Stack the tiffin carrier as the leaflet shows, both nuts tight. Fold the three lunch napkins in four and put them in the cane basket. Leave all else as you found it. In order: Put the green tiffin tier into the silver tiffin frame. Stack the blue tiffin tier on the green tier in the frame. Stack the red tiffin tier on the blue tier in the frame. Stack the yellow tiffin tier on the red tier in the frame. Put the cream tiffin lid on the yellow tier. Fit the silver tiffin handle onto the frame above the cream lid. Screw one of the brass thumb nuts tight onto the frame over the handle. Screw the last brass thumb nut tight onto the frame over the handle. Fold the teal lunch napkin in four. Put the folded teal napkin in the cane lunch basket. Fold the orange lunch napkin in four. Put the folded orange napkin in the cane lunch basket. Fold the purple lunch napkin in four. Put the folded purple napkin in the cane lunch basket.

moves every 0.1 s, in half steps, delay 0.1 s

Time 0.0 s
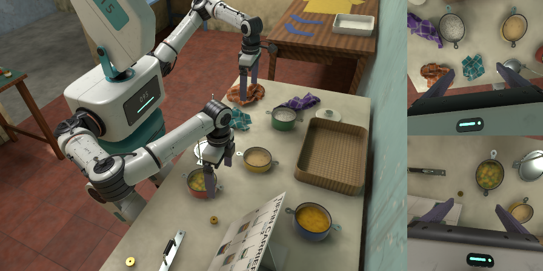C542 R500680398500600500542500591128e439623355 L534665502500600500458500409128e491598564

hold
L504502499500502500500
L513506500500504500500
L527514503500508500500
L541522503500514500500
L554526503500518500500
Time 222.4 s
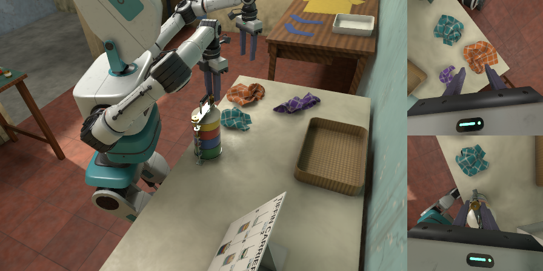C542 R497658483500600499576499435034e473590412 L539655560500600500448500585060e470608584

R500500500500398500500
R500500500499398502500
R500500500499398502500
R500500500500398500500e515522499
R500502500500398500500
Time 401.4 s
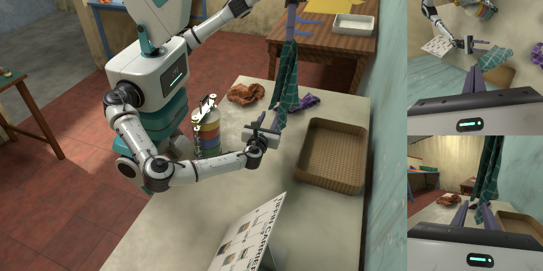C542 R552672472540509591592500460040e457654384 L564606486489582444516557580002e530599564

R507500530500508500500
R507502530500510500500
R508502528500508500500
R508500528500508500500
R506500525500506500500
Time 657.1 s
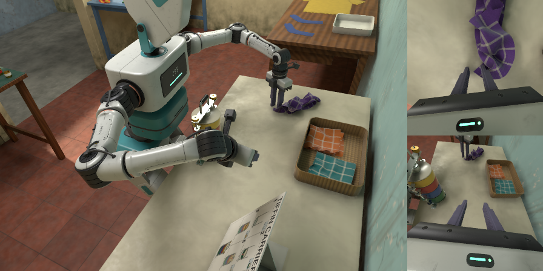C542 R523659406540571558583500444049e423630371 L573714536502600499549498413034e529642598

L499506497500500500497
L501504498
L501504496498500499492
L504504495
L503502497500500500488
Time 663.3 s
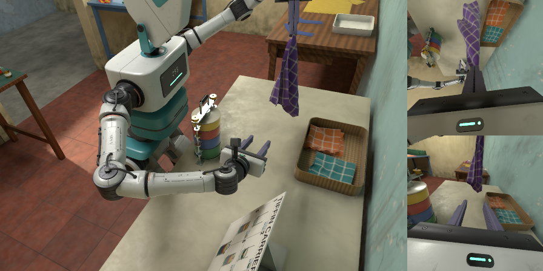C542 R536666428547525585588500452049e430646372 L569604494493573432599498488002e531606576

R510504514508498494500 L493492483495494503500
R505504510506498496500 L496496488
R503502505 L497498495497498501500
hold
hold
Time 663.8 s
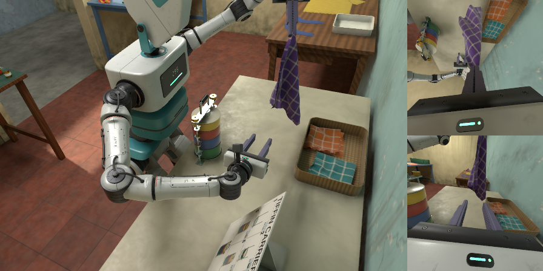C542 R538667431546518587588500453046e432649373 L567603490495571429600500492002e532606576

hold
hold
hold
hold
hold
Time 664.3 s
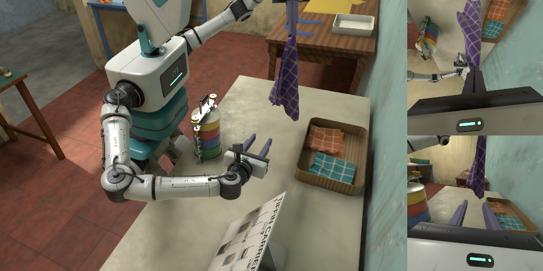C542 R538667431546518587588500453046e432649373 L567603490495571429600500492002e532606576

hold
hold
hold
hold
hold
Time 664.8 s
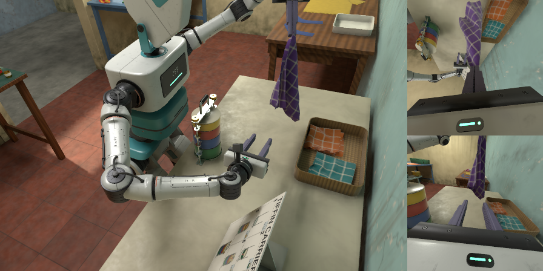C542 R538667431546518587588500453046e432649373 L567603490495571429600500492002e532606576

hold
hold
hold
hold
hold
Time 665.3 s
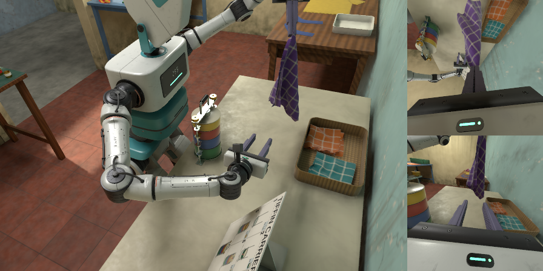C542 R538667431546518587588500453046e432649373 L567603490495571429600500492002e532606576

hold
hold
hold
hold
hold
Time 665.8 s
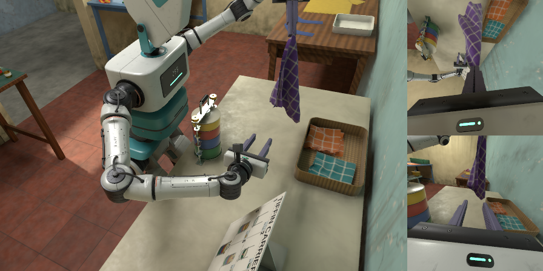C542 R538667431546518587588500453046e432649373 L567603490495571429600500492002e532606576

hold
hold
hold
hold
hold
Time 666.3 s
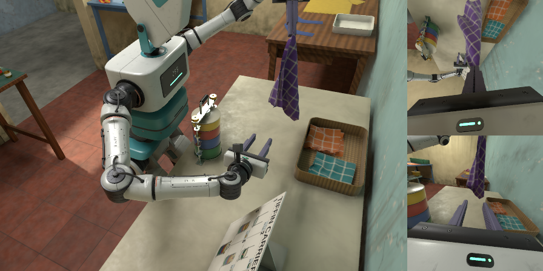C542 R538667431546518587588500453046e432649373 L567603490495571429600500492002e532606576

hold
R503500505503498499500 L500500500500502500500
R504500512504496499497 L497500501500504500500
R508500520507494498500 L495500503500506500500
R513500525508492496500 L495500503500508500500
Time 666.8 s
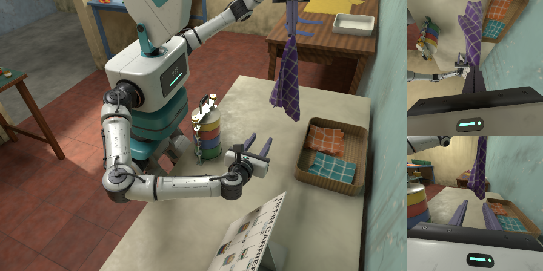C542 R539667433545515588589501455046e434651373 L567603490493571430599500490002e532606576

R513500530509490497500 L495500503500510500500
R513500530509490497500 L493502502500510500500
R513500532509490497500 L492500504500510500500
R513498532509490497500 L492500504500510500500
R513498532509490497500 L493500502500510500500
